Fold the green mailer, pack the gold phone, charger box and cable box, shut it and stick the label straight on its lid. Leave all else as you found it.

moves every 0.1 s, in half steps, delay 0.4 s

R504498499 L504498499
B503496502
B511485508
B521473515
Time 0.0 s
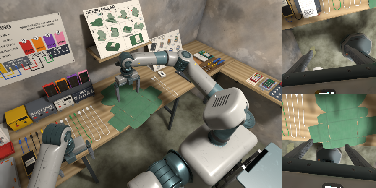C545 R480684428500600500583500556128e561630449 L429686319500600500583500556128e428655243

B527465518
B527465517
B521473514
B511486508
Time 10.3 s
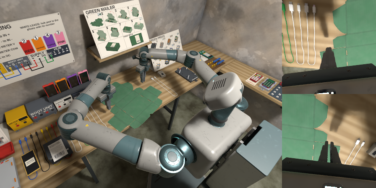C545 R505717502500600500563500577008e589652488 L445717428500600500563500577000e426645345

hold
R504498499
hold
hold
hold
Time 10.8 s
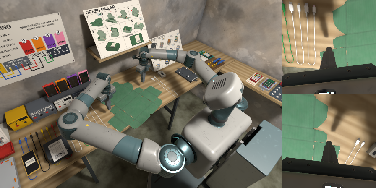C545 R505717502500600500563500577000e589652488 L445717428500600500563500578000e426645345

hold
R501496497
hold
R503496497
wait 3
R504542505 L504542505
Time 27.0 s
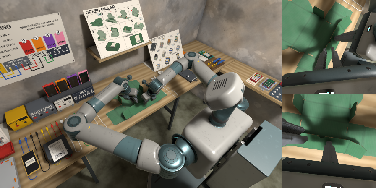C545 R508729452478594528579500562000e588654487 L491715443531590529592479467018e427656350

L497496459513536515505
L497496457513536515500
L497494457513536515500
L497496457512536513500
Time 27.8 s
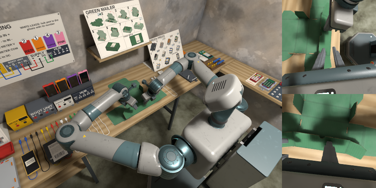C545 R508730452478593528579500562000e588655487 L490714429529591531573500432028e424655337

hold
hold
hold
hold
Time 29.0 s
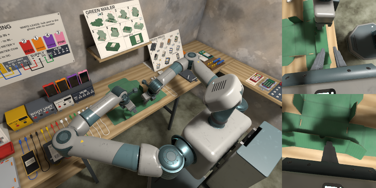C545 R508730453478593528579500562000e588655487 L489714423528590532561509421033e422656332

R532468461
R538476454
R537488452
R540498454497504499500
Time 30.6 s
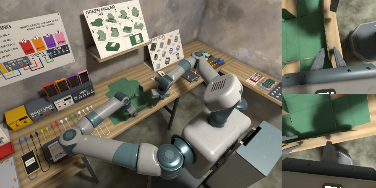C545 R526724443482597513596515525000e600656491 L491731429529590531561508421033e424666338

R526506523475542506500
R526504523475542506500
R528506523477542505500
R526506523477542505500
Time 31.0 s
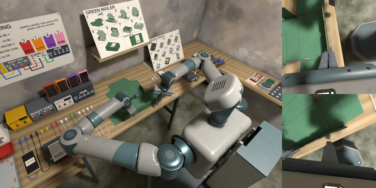C545 R531725446481598504598519499000e611659493 L491732429529591531560508421003e424667338

R526506523477544505500
R526506523475544508500
R526506523475542508500
R526506523475542508500
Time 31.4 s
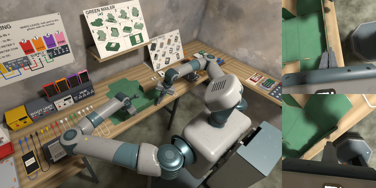C545 R535726450477597495594521473000e623662493 L491732429529591531560508421003e424667338

R526506523475542506500
R526504523475542506500
R526506523477542505500
R524506522477540505500
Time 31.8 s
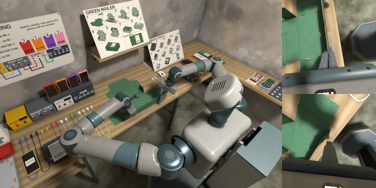C545 R539727454472595488584518448000e636666492 L491732429529591531560508421003e424667338

R515506520484530503500
R500506521490516503500
R485504526e494496502
R476500529e477496505
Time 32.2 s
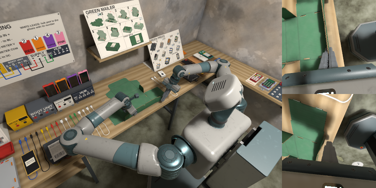C545 R543728458465592482568512428000e648669490 L491732429529591531560508421003e424667338

R471496526
R470496518502500499510
R465496509502500499509
R460496500502500499514
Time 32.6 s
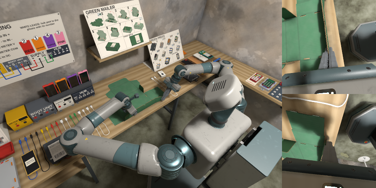C545 R543729462462590480561508421000e653671489 L491732429528591531560508421003e424667338

R455496489
R451496484501500502520
R448496476
R448496475501500502507
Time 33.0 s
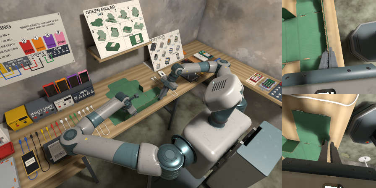C545 R538729465462590480561508421008e649670490 L491732429528591532561508421003e424667338

R452498469
R459498465
R471500461500500500500
R482500462500500500485
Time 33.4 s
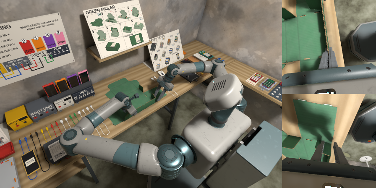C545 R531729464462590481561509421036e640671491 L491732429528591532561509421003e424667338

R492500467
R500500475
R503500482
hold
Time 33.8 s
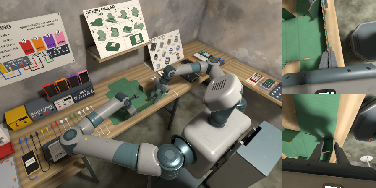C545 R524729458462591481561509421042e632672492 L491732429528591532561509421002e424667338

hold
R501498497500500500472
hold
hold
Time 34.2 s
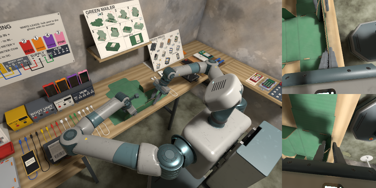C545 R523729454462591481560509421028e630672492 L491732429528591531560509421002e424667338

hold
hold
hold
hold
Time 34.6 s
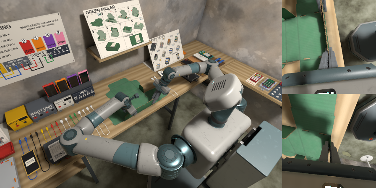C545 R523729454462590481560509421007e630672492 L491732429529591531561508421003e424667338

hold
R503498495
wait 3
L502500499501500502517
hold
hold
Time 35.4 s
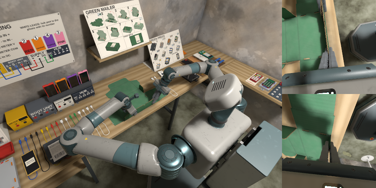C545 R523729454461590482560509420006e630672492 L491732429529591531560508421002e424667338

L500498500502500499500
R500498500500500500500 L494496495
L469494474
L441490452e485486425
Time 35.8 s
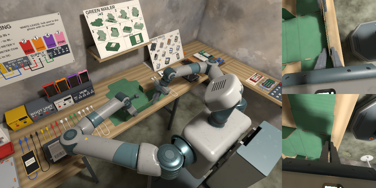C545 R523729454462590481560509421006e630672492 L491732429528591531560508421019e424667338

Re498496501 L416490432
L407488425
R501498497 L404488423
L412488421
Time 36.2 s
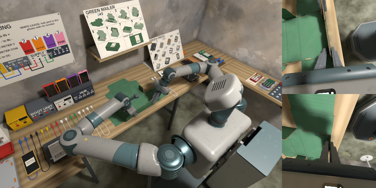C545 R523729454462590481560509421006e630672492 L490732429529590532560509421019e424667337

L457494411
L510500407498500501490
L553504441
L566502490498500501485
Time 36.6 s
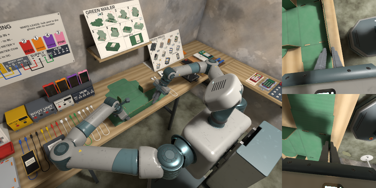C545 R523729454462590481560509421006e630671492 L476730417529590532560509421020e421664319

L551500530
L528498550
L499496557e497494558
Re498500501 L478494557
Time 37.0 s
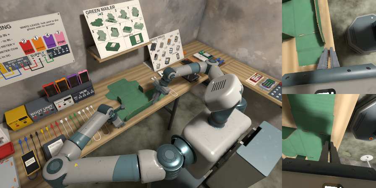C545 R523729454462590481560509421006e630671492 L473730404528590532560509421009e421664304

L476492550
L486492542502500499510
L499496536502500499509
L510496537503500501514
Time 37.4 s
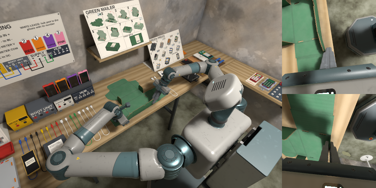C545 R523729454462590481560509421006e630672492 L479730410529591531560508421000e421665313

L521496540
L530496541501500502513
L537496545
L539496544500500500508
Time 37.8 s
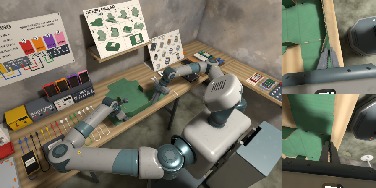C545 R523729454462590481560509420006e630671492 L476729418529590531560508421008e421663319

L542498539
L543498528
L548498520
L553498515503500497484
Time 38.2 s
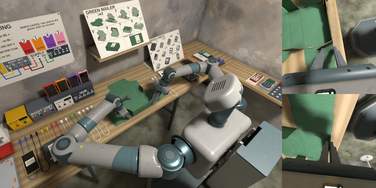C545 R523729454462590481560509421006e630671492 L479729424528591531560509421035e422663328

L552498511
L548496512506498494473
hold
L536496516
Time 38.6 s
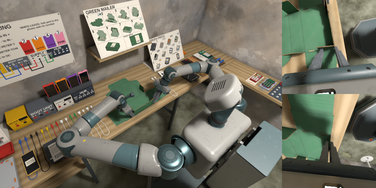C545 R525729456463591482560509420006e631671492 L484729428527592530560508420043e423663335

hold
hold
hold
hold
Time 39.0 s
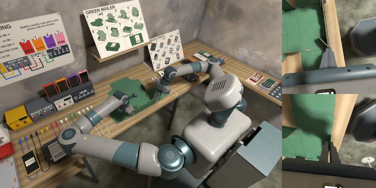C545 R526729457464592484559509420006e631670493 L487729427525593528560508420000e424663337

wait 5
L500496494
L473496473
L449496466
L441498466506500494520
L454498475
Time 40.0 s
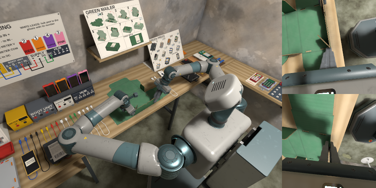C545 R526729457465592484559509420006e631670493 L487729427525593529560508421000e424663337

L474498485
hold
L499498498500500500520
hold
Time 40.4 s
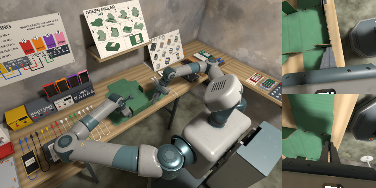C545 R523729454462591481560509421006e629671493 L481729423528591531560509421009e422664328

hold
hold
L508498493500496500500e502494499
L516498491500492500500e500492500
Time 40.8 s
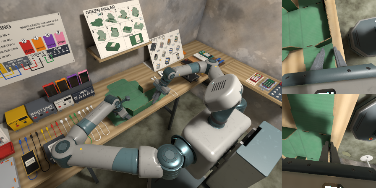C545 R523729454462591481560509421006e630671493 L478729422529590532560509421040e421665324

L523498499500492500500
L527500512500494500505
L527498527
L532498534500500500509
L534498533
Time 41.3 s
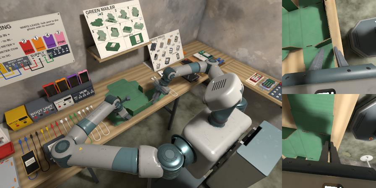C545 R523729454462591481560509421006e630670492 L479729421528590532562509422040e421664324

L537498530500500500494
L538498521
L539500511500500500483
L534500502
